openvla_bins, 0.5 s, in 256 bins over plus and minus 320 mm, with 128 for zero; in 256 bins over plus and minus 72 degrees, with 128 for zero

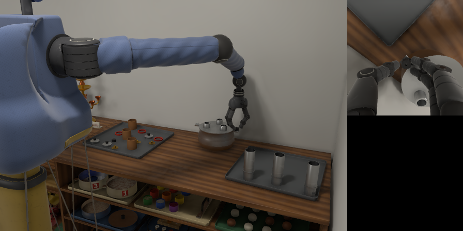R 364 57 1932, 1 95 32, -97 9 -23, 27, tips 0 -25 177, 15 24 178, -15 24 178. Base. Camera 823, -1 -95 -32

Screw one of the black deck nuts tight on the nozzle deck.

128 128 129 127 37 97 44 128 128 128 128 128 128 128 128 128 128 128 128
